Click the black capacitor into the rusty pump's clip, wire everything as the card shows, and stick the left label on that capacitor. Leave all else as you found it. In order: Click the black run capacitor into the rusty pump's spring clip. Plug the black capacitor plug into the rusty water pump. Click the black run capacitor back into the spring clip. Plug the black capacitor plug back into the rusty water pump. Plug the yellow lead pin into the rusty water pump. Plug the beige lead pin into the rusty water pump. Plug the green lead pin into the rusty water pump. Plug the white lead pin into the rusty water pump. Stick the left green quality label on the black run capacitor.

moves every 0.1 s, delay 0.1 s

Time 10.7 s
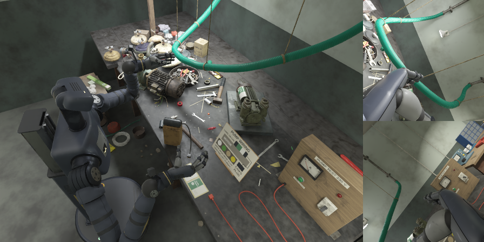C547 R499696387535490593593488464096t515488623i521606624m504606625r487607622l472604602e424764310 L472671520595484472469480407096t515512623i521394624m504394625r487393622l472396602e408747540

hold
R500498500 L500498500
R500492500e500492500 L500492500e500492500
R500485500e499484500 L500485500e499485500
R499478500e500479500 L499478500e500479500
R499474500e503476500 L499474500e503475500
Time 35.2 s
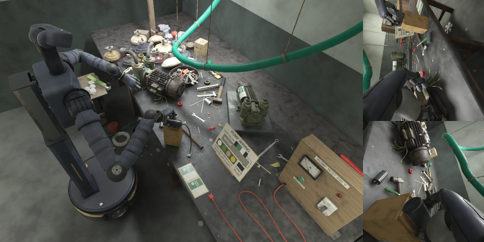C547 R474749475548587503516488598037t515519624i524571625m507572625r490540561l479540555e416724380 L411761570543579544429500570040t515481624i524426625m506426625r490460566l479461559e307719609

Rt503536488i498483495m499483494r500500497l500500498
Rt502530491i499486496m499486496l500501498
Rt502526493i499488497m500488497r500501497l500501498
Rt502523494i499489497m500489497l500501498
Rt502521495i499490498m500490497l500501498
R500489500t502523495i499489498m500489497r499501499
R500472501t503530492i498486497m499486496
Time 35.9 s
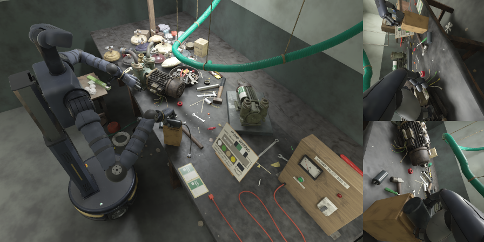C547 R474748476548588503516488598038t515519624i524572625m507572625r490541557l478541551e417723380 L411761570543579544429500570040t515481624i524426625m506426625r490460566l479461559e307719609

R503462508500501500500t503536488i498483495m499483494r499502499e519490509
R507461518499502500500t503537488i498482495m499482494e527508529
R510464525498502500500i498482495e532520545
R511469530498502500500e534514549
R511474530499502500500t503535489i498483496m500484494
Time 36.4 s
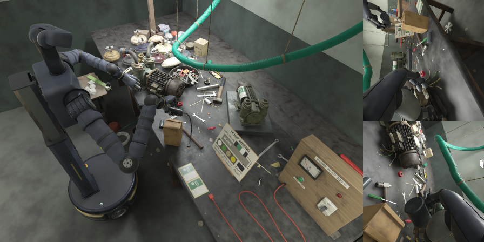C547 R478728486548588500519490598037t516519624i524571625m506572625r490543556l478542551e431726396 L411761570543579544429500570040t515481624i524426625m506426625r490460566l479461559e307719609

R509478524499502500500t502532490i498484496
R505484516t502530491i498485496m500486495
R502491508t502529492i498486496
R501497502t502528493i498487497m499487496
Rt502527493
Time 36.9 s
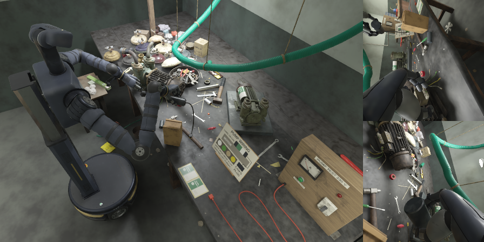C547 R481722493548588498521491597037t516519624i524571625m507572625r490543556l478542551e439725408 L411761570543579544429500570040t515481624i524426625m506426625r490460566l479461559e307719609

hold
hold
hold
R495502516499502500500t502529492
R490505534499504501500
R486506547499505501500
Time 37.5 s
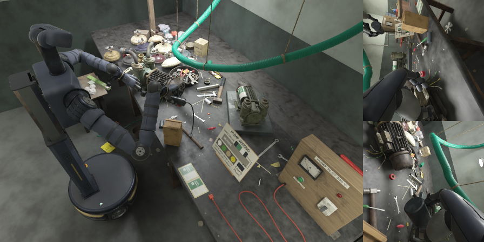C547 R480723498547588497523492597038t516519624i524572625m506572625r490543556l478542551e441727415 L411761570543579544429500570040t515481624i524426625m506426625r490460566l479461559e307719609

R484506553499505500500
R483506554499505500500i498486496m500486495
R483506552499506500500
R484506552498506500500
R484506553499505500500t502531491
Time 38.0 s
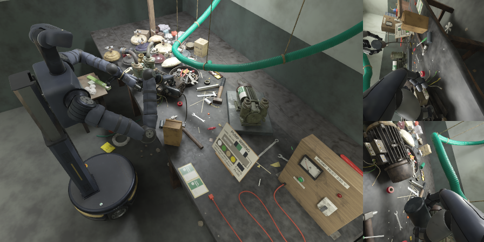C547 R471726526546588489533494594038t516519624i523571625m507572625r490543556l478542551e444729446 L411761570543579544429500570040t515481624i524426625m506426625r490460566l479461559e307719609

R484506553499505500500t502532490i498485496m499485494
R484507552499505500500
R483507552499505501500t502533490m499484494e493484546
R483508552499505501500i499484496e491481544
R484511551500504500500t502534489
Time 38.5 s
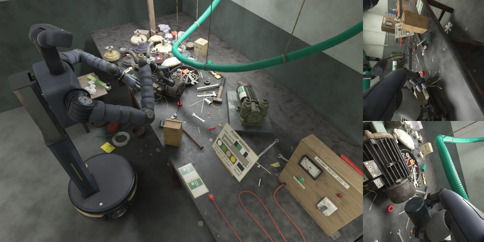C547 R463730555543588482543498590037t516519624i523572625m506572625r490543556l478542551e439723474 L411761570543579544429500570040t515481624i524426625m506426625r490460566l479461559e307719609

R484516549500504500500
R485519543500503500500t502533490e484488533
R486519536501502500500t501532490e491483524
R490516526e494485517
R493512518501501500500t501531491i498485496m500485495e495488512
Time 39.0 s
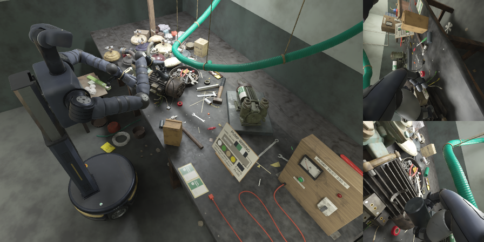C547 R454740579542588478548499588037t516519624i524571625m506572625r490543556l478542551e431716491 L411761571543579544429500570040t515481624i524426625m506426625r490460566l479461559e307719609

R497507509e497494506
R499502503t502530492e500498501
Ri498486497
Rm500486495
Rt501529492
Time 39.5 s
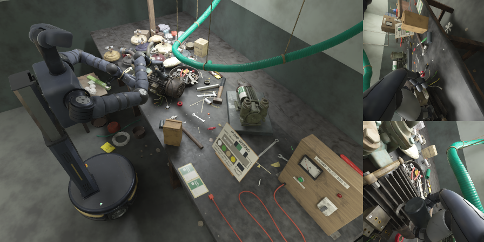C547 R453742582542588479549498587038t515519624i523571625m506572625r490543556l478542551e430714492 L411761570543579544429500570040t515481624i524426625m506426625r490460566l479461559e307719609

hold
hold
R499506502e500497501
R499512503e501495501
R499512502e502496500
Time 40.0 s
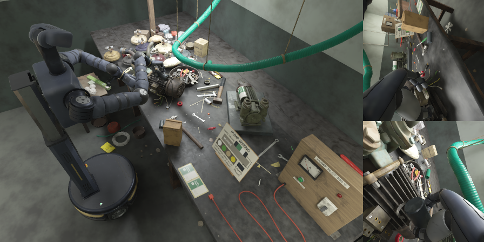C547 R453744583542588479549498587038t515519624i523571625m507572625r490543556l478542551e431713493 L411761571543579544429500570040t515481624i524426625m506426625r490460566l479461559e307719609

R500509501e502498500
R500508500e502498500
R500509500e502498498
R500507500
hold
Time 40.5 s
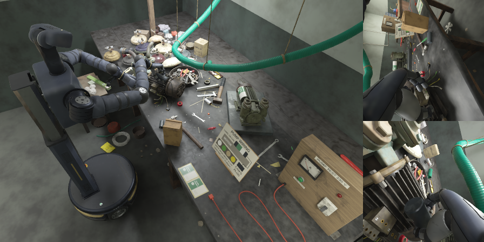C547 R453749583542588479549498587038t515519624i523571625m507572625r490543556l478542551e431712492 L411761570543579544429500570040t515481624i524426625m506426625r490460566l479461559e307719609

hold
hold
R500501500
R500504500
R500506500
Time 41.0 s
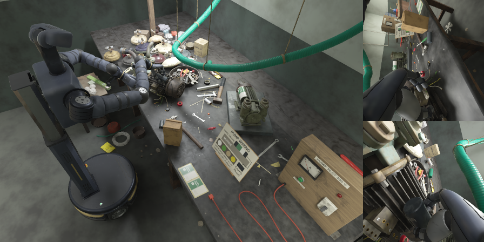C547 R453750583542588479549498587038t515519624i523571625m507572625r490543556l478542551e431712492 L411761570543579544429500570040t515481624i524426625m506426625r490460566l479461559e307719609

R500509500
R500510500t503529492
R500512500
R500513500t504532490m500485495
Rt504533490i499485496m500484495
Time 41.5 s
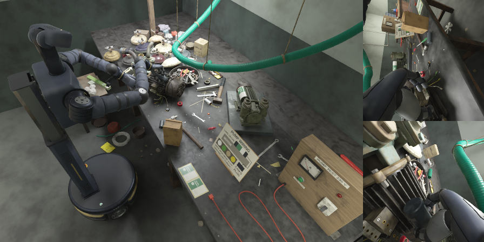C547 R453750583543588480549496587037t514518624i523570625m506571625r490543556l478542551e431713492 L411761570544578544429500570040t515481624i524426625m506426625r490460566l479461559e307719609

R500513500t504535489i499484496
R500514500t504536488m499483494
Rt504537488i499483495
hold
Rt505537488
R501514499
Ri500484496
Rt505536489
hold
hold
R502502502500500500500
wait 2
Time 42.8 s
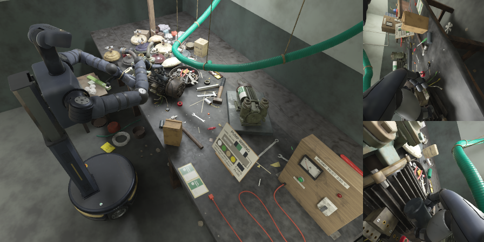C547 R453750583543588480550495587037t514518624i523570625m505570624r490543556l478542551e431713492 L411761570544579544429500570040t515481624i524426625m506426625r490460566l479461559e307719609

Rm500485495
R500500501500500500500
hold
hold
hold
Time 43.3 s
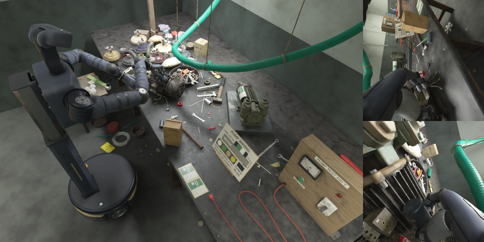C547 R453750583543588480550495587037t514518624i524570625m505570625r490543556l478542551e431713492 L411761570543579544429500570040t515481624i524426625m506426625r490460566l479461559e307719609

hold
R500500500
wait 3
Rt502525494i499490497m500490497
Rt500506499i500498499m500497499
Rt500499500i500501500m500501500
Rt500498500i500502500m500502500
Rt500497500i500504500m500503500
Rt500496500i500507500m500505500r500500501l500500501
Rt500493499i500513500m500509500r500500503l500500503
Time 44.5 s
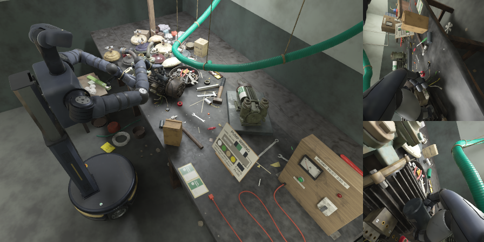C547 R453750583543588480550495587044t514514624i524572625m506574625r490543556l478542551e431713492 L411761570543579544429500570040t515481624i524426625m506426625r490460566l479461559e307719609

Rt501496500i500514501r500499503l500499503
Rt501499500i500514500r500498507l501498505
Ri501509500m501502500
Rt500502500r500500504l500500502
Rr500500502l500500502
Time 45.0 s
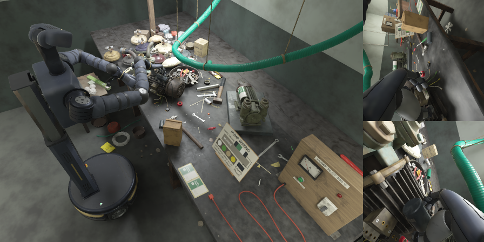C547 R453749583544588480549495587059t515510624i523585625m506582625r490540563l478540557e431713492 L411761570543579544429500570040t515481624i524426625m506426625r490460566l479461559e307719609

Ri501503500r500500502
Ri501502500
Ri502501500l501500501
R499500501498500501500i502500501
R495491502498499502500e503485504
R492484501498496502500i501499501e509475501
R496481496499490500500i500497500l500499501e517477489
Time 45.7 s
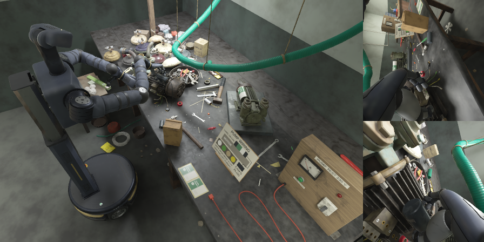C547 R451747584542588479548497588058t515511624i525586626m507582625r490541566l479540559e433707493 L411761571543579544429500570040t515481624i524426625m506426625r490460566l479461559e307719609

R501483491500484500500i499497499
R505488488500482501500
R507492488500482501500i499499500
R506495489500481500500
R506495489500481500500
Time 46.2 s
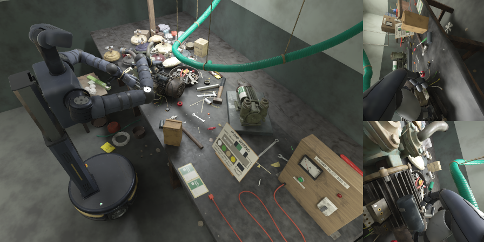C547 R453740579547588493519498598056t515511624i524583625m507582625r490541566l478539560e443704479 L411761570543579544429500570040t515481624i524426625m506426625r490460566l479461559e307719609

R506495489499482500500
R507494488499482500500
R507494488500482500500
R507495489500481500500
R507495489500481501500
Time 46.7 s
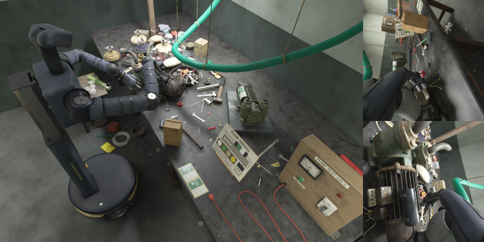C547 R456737574547588509484499599056t515511624i524582626m507582625r490541566l478539560e450703467 L411761570543579544429500570040t515481624i524426625m506426625r490460566l479461559e307719609

R507494489500482501500
R507494489500482500500
R507494489500481500500
R507495489499481500500
R507495489499481500500
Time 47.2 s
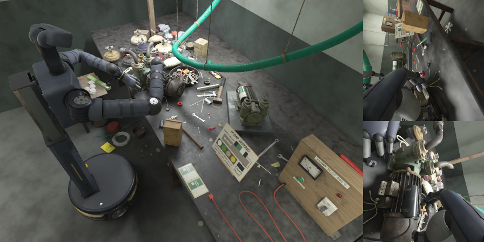C547 R460734568541588525450499587056t515511624i524582626m507582625r490541566l478539560e452702458 L411761570543579544429500570040t515481624i524426625m506426625r490460566l479461559e307719609

R508495489500481500500
R508495489500482500500
R507495489499482500500
R507495489499481500500
R507495489500481500500
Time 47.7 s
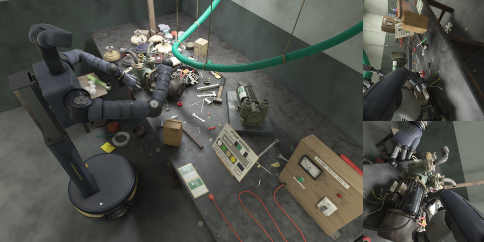C547 R463731563530588537423499564056t515511624i524582626m507582625r490541566l478539560e452702457 L411761570543579544429500570040t515481624i524426625m506426625r490460566l479461559e307719609

R507495490500481500500
R508495490499481499500
R508494490499482499500
R507494490500482500500
R508494487500482500500
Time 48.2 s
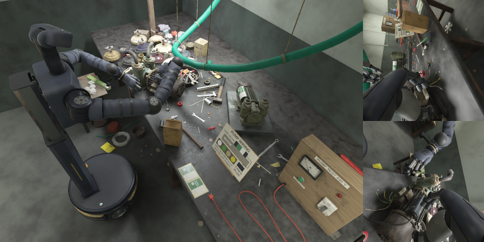C547 R467728557515588545406500533056t515511624i524582626m507582625r490541566l478539560e451700463 L411761570543579544429500570040t515481624i524426625m506426625r490460566l479461559e307719609

R509495481502484499500
R510495475504490498500
R510498469507501497500
R507500466509511497500e507517440
R505501465510515497500e503517435
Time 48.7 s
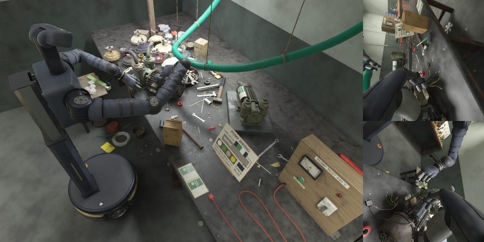C547 R472726545512583554402502519056t515511624i524582626m507582625r490541566l478539560e454703448 L411761571543579544429500570040t515481624i524426625m506426625r490460566l479461559e307719609

R504501467510515497500e498515441
R504501471509513498500
R503501476508511499500
R503501482506509499500
R502501487504506499500
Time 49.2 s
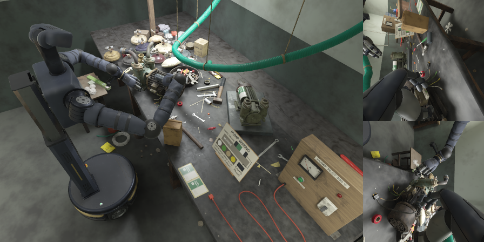C547 R475726529530573562410500543056t515511624i524582626m507582625r490541566l478539560e451709422 L411761570543579544429500570040t515481624i524426625m506426625r490460566l479461559e307719609

R501500494502503499500
hold
hold
hold
L513501490496498503500
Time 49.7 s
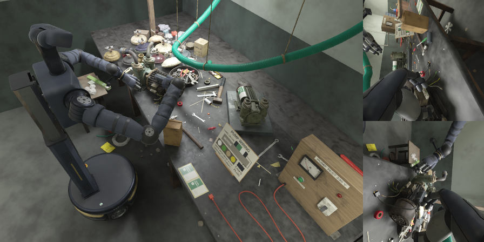C547 R475726527534571562412500547056t515511624i524582626m507582625r490541566l478539560e450709420 L411761571543579544429500570040t515481624i524426625m506426625r490460566l479461559e307719609

L526502481492496506500
L536503475490494507500
L540503472489493508500
L541503470489493509500
L541503471489494509500
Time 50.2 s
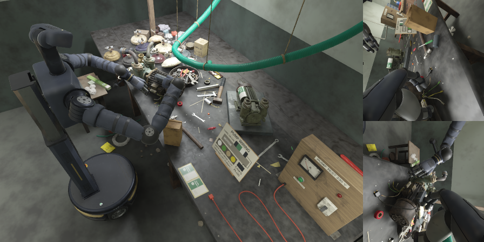C547 R475726527534571562412500547056t515511624i524582626m507582625r490541566l478539560e450709420 L428763558529590533422502563040t515481624i524426625m506426625r490460566l479461559e333727602

L541503471488494508500
L541504471488493508500
L541505472488493508500
L540506475488493508500
L534510484488493508500
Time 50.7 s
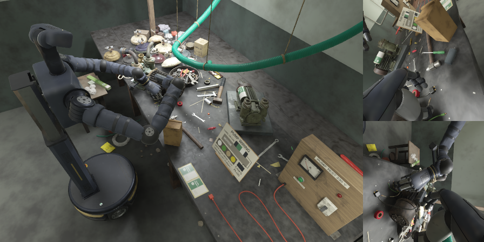C547 R475726527534571562412500547056t515511624i524582626m507582625r490541566l478539560e450709420 L450766542510598514415501552040t515481624i524426625m506426625r490460566l479461559e359729586

L527516495487493507500
L518520506488494505500
L510521512490494504500
L506518512492495503500
L505513509494497502500
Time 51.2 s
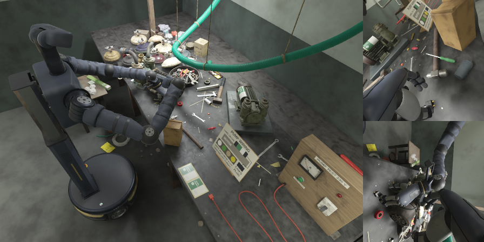C547 R475726527533571562412500547056t515511624i524582626m507582625r490541566l478539560e450709420 L460775541497600493409500542040t515481624i524426625m506426625r490460566l479461559e365731578

L503507505497498501500
hold
hold
hold
L502510504
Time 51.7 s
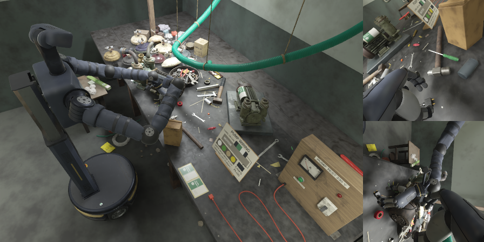C547 R475726527533571562412500547056t515511624i524582626m507582625r490541566l478539560e450709420 L461778543495599489408500540040t515481624i524426625m506426625r490460566l479461559e365731577

L504520507
L504521507
L503518505
L501516503
L500513501
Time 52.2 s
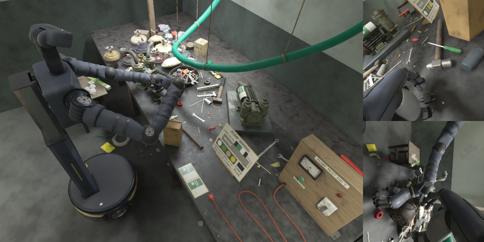C547 R475726527533571562412500547056t515511624i524582626m507582625r490541566l478539560e450709420 L463788546495599489408500540040t515481624i524426625m506426625r490460566l479461559e366733574

L500507500
hold
hold
Lt500496500i500504500m500503501
Lt500495500
Li500504500m500504500
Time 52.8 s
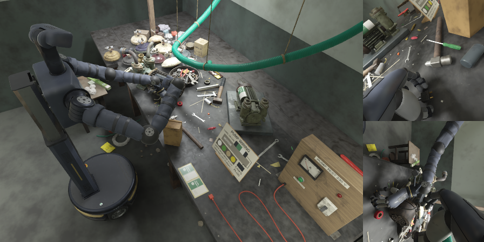C547 R475726527533571562412500547056t515511624i524582626m507582625r490541566l478539560e450709420 L463790546496599489408501540035t515478624i524429625m506427625r490460566l479461559e366734573

Lt500496500i500504500m500505500
Lt500497500i500504500m500505500
Lt500497500i500504500m500505500
Lt500497500i500504500m500506500
Lt500497500i500504500m500506499
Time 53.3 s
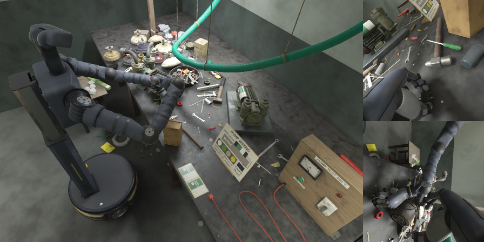C547 R475726527533571562412500547056t515511624i524582626m507582625r490541566l478539560e450709420 L463790545496599489408501540024t515473624i524435625m506432625r490460566l479461559e366734573

Lt500497500i500504500m500505500
Lt500496500i500504500m500506500
Lt500501500i500505500m500501500
R500500500 Lt500494498i499503499m500504498r500500499
L499502500t502479493i498509497m499510495r500500497l500500498
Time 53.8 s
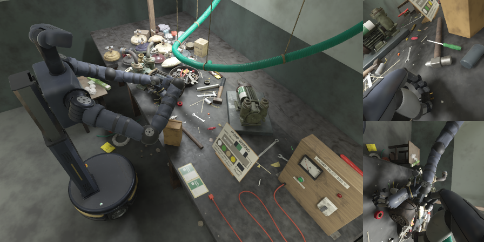C547 R475726527533571562412500547056t515511624i524582626m507582625r490541566l478539560e450709420 L463790545496599489408501540020t515473624i524439626m506435625r490460566l479461559e366734573

Lt504466486i497514494m499516493
Lt504464484i497517493m499517492r500500497l500500497
Lm499518492r500500497
Li498518492r500500497l501499498
Lr500500497l501499498
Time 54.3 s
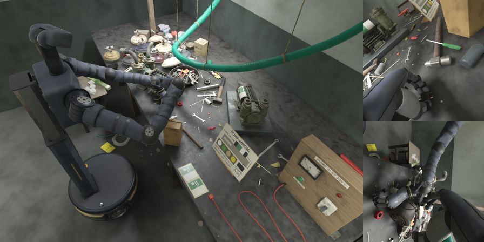C547 R475726527533571562412500547056t515511624i524582626m507582625r490541566l478539560e450709420 L463790545496599489408500540016t516469624i523439625m505437625r490460562l479460556e366734573

Lr500500497l500499498
hold
Lm500517493r500499497l500500498
hold
Ll500499498
hold
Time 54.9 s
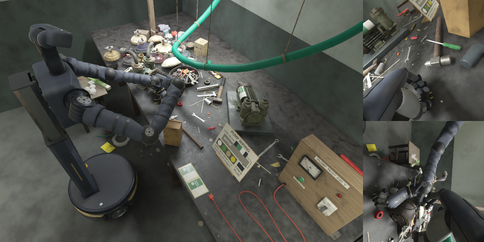C547 R475726527533571562412500547056t515511624i524582626m507582625r490541566l478539560e450709420 L463790545496599489408500540016t516469624i524439625m505437625r491459557l479459552e366734573

Lr499499499l500499499
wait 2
R506511508503501501500 L498500501501495502500r500498499e499497504
R513523517507501502500 L496499501503489504500
R517531523509502502500 L495498502504485505500
R519534526510502501500 L495498502504483505500
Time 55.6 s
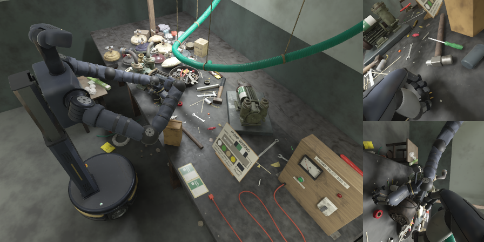C547 R479732532533567567412495548056t515511624i524582626m507582625r490541566l478539560e449716425 L462790546493599491404496529016t515469624i524439625m505437625r490457556l478458551e365733575

R520536527510502501500 L494497501504483505500
R520536527510503502500 L494496501504483506500
R519535527510503502500 L494497501504482506500
R519534526510502501500e492515537 L495497501505483506500
R518531523509502501500 L494497501505483506500
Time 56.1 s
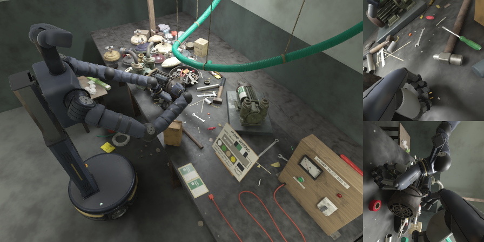C547 R490751547533555577415482549056t515511624i524582626m507582625r490541566l478539560e445728443 L458788547484599495401484496016t515469624i524439625m505437625r490457556l478458551e366733574

R515526520508502501500 L494496501505483505500
R511520516506502501500 L494497501505483505500
R507515512504502500500 L494497502504483506500
R504508506 L494498502504482506500
L494498501505482506500
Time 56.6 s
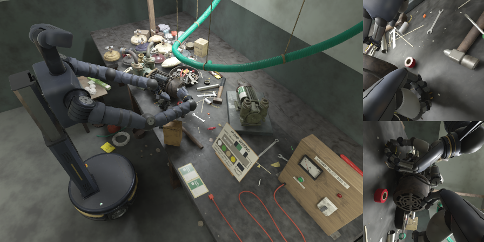C547 R496763557535546582417475549056t515511624i524582626m507582625r490541566l478539560e442728460 L455787548475597496410476463016t515469624i524440625m505436625r490457556l478458551e370733570

R501500500500500500500 L494497501505483506500e510493490
R500500500 L494497501505483506500e511492490
L494498502505483506500e511488493
L493499502504483506500e513485495
L494498502504483505500e514482495
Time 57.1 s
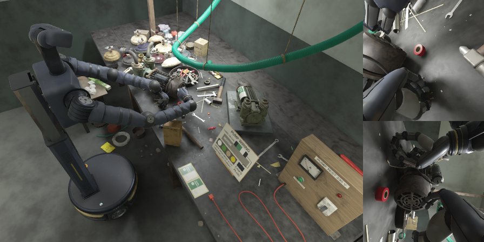C547 R497763557535546582417475549056t515511624i524582626m507582625r490541566l478539560e442727460 L451786549466594495431471434016t514469624i524440625m505436625r490457556l478458551e376727565

L494498502505483506500e514482492
L494497502507484507500e515482488
L495497503508487507500e514483485
L498496505510497506500e512486486
L500495505511507506500e509490487
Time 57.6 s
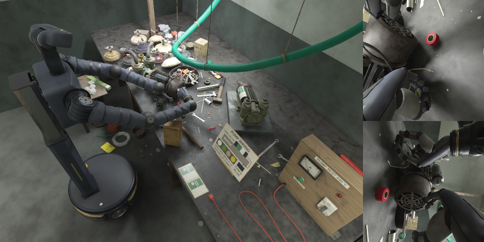C547 R497763557535546582417475549056t515511624i524582626m507582625r490541566l478539560e442727460 L448784551456590496454474415016t513469624i524440625m505436625r490457556l478458551e384718559

L502495505511512506500
R499499500 L502495505511514506500
L502495505512514506500t507466485i496518493m500519491
L503495505512514505500
L503495506511514505500
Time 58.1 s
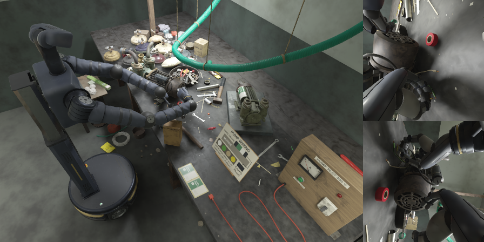C547 R497763557535546582417475549056t515511624i524582626m507582625r490541566l478539560e442727460 L449781554449582527437485424016t514469624i523440625m506436626r490457556l478458551e386716554

L502495507511514506500e500502497
L502495506511514506500e498506498
L502495505511514505500e496509500
L502494506512514504500t502465484m499515492e495510503
L501493506512514503500e495508506
